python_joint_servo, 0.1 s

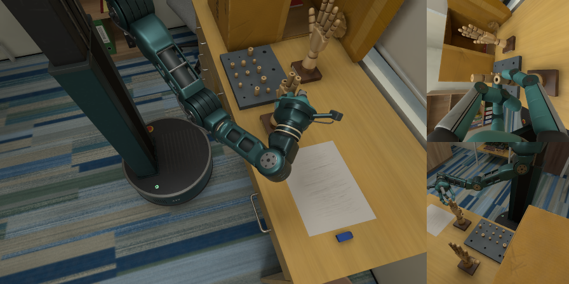R joints 64 56 52 114 -105 124, 475 -313 984, 52 76 -39, -35 -22 -91, 28, tips 0 30 106, 15 9 154, -16 9 154. Torso joints 488. Base. Camera 163 -687 1512, 8 48 -87, 97 -23 -3
arm.servo_j([1.111, 0.977, 0.913, 1.985, -1.837, 2.160])
arm.gripper.move(0.028)
arm.move_thumb(0.000, 0.030, 0.106)
arm.move_index(0.015, 0.009, 0.154)
arm.move_middle(-0.016, 0.009, 0.154)
torso.move(0.488)
base.move(0.000, 0.000, 0.000)

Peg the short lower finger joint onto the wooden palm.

arm.gripper.move(0.030)
arm.move_thumb(0.000, 0.029, 0.106)
arm.move_index(0.017, 0.010, 0.154)
arm.move_middle(-0.018, 0.010, 0.154)
